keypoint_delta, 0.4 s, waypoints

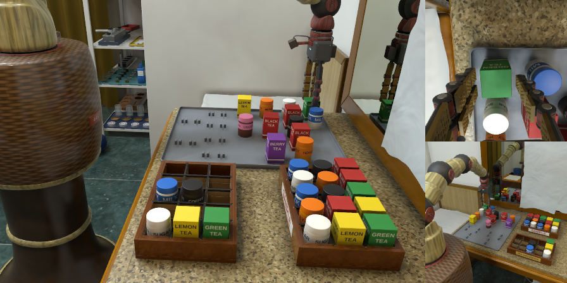R 321 381 1109, 0 100 0, 0 0 -100, 56. Base. Camera 459, 1 44 90, 100 -2 0

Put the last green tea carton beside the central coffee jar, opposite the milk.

R499503500501499483501499516 B500500500
